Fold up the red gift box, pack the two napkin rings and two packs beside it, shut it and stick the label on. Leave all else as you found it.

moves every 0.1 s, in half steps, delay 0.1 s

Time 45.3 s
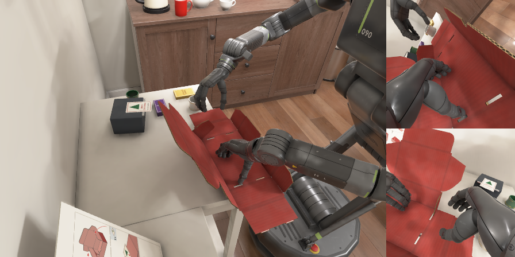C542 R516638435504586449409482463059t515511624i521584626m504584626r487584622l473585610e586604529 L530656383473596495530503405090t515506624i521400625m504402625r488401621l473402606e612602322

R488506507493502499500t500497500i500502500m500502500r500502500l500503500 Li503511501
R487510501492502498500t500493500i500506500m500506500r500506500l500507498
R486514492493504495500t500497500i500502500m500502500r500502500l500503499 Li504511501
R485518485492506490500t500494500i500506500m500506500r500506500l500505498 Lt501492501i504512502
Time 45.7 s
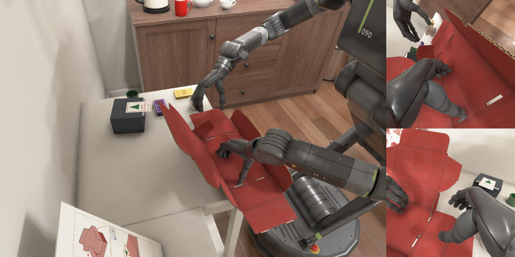C542 R514640436504582443408481465071t515504624i521589626m504589626r487590622l472592608e586604530 L530656383473596494530503405090t515506624i521400624m504402625r488401621l473402606e612602322

R485518481493506488500t500497500i500503500m500503500r500503500l500502499
R484518479492506486500t500494500i500506500m500506500r500506500l500505498
R484520479492508486500t500497500i500503500m500503500r500503500l500503499
R484520479492508486500t500494500i500506500m500506500r500506500l500505498 Lt501491502i503513503
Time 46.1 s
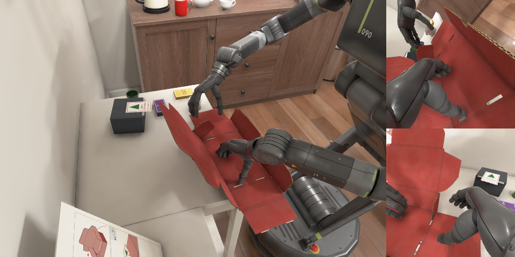C542 R511643433508579439406487469081t515499624i521595626m504594626r487595622l472596607e585606526 L530656383473596494530503405090t515506624i521400625m504402625r488401621l473402606e612602322

R485520481493508488500t500497500i500503500m500503500r500503500l500502499
R485520481493506488500t500495500i500505500m500506500r500506500l500504498
R485520481492506486500m500504500r500504500 Lt501491501i503514502
R484518479493506488500t501495499i500505499m500506500r500506500l499505497
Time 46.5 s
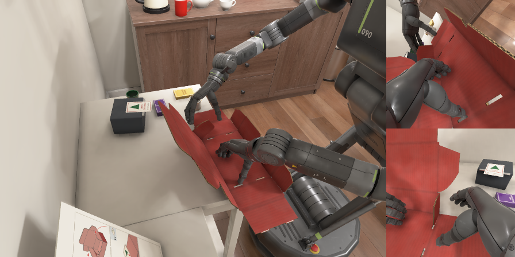C542 R509647429512575435404494475093t514493624i521601626m504600626r487601622l472600605e583609521 L530656383473596495530503405090t515506624i521400625m504402625r488401621l473402606e612602322

R489520476494506490500 Lt501490501
R500520468495506491500l500502499
R509518458t500499500
R516518450 Lt501489502
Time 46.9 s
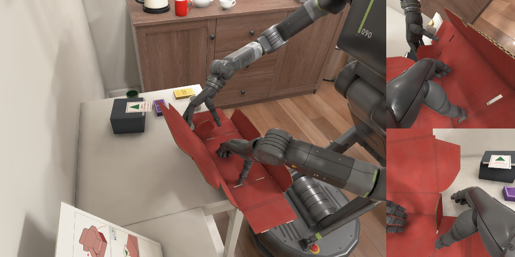C542 R508651422515571431402500479096t515489623i521605625m504605626r487606622l472602603e582613514 L530656383473596495530503405090t515506624i521400625m504402625r488401621l473402606e612602322

R518518451t500502501i500498501m500498500r500498500l500499500 Li503515503
R518512467499504507500t500504501m500499500r500497500 Lt501489502
R513504486499508514500t500513503i500493502m501497500r500495500l500498501
R513500495500510516500t500503500i500499500m500496499r500497500l500500501 L508526498t501488502i503516502
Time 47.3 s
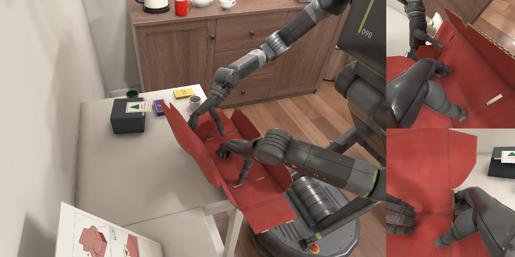C542 R511653416511571431402497480096t515492624i521604625m504604626r487603622l472601604e584616509 L530656383473596495530503405090t515506624i521400626m504402625r488401621l473402606e612602322

R513498495500510516500t500506501i500495501m500499500r500496500l500497502
R513498495500512516500t500516502i500491503m500497501
R510496494502512515500t500521502i500488503m500497501
R510498494502512512500t501528500i501484503m500493501
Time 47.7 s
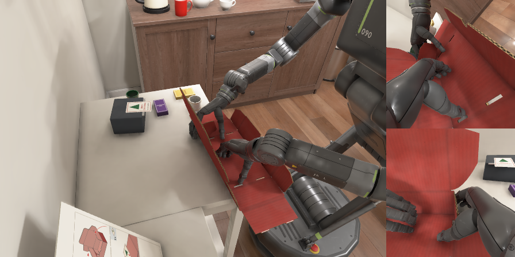C542 R513653415496572430402485490072t515511627i520596627m504599626r487599622l472598606e595623505 L530656383473596495530503405090t515506624i521401625m504402625r488401621l473402606e612602322

R509500495502512512500t501520499m500495500
R510502494502512512500t501514498i501489501m500496500 Lt501487502i503516501
R509504495503510517500t500510498i500491501m500497500
R507506496503506521500t500498500i500496500m500499500r500499500 Li502517501
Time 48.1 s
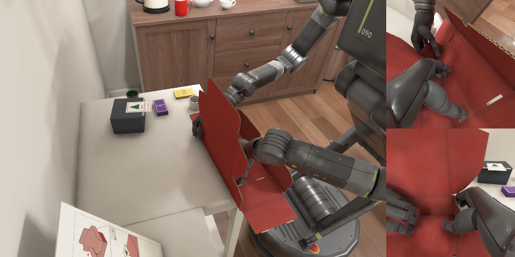C542 R514653415485572432403477497043t516533625i520588628m504593626r487599622l472598606e604627499 L530656383474596495530503405090t515506624i522400625m504402625r488401621l473402606e612602322

R507510496500500525500t499478501i501502499m500501500r500498500l500499501 Li502517502
R504508495501498518500t499467499i502507497m500502499r500497500l500498501 Lt501486502
R503504496t499472498 Li502518503
Rt497475497i502505498
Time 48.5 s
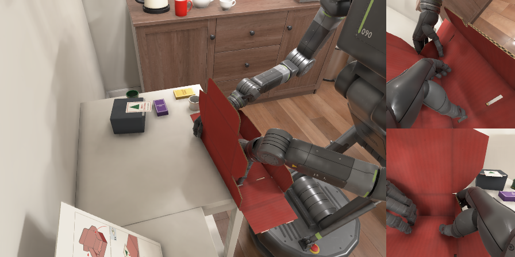C542 R514654415476570432406466498062t519516626i520592626m504594626r487596622l472597606e608628498 L530656383474596495530503405090t515506624i522400625m504402625r488401621l473402606e612602322

Rt494476497i502504499 Lt502486502
Rt492475496
Rt490476496i503503499 Li501519502
Rt489477495
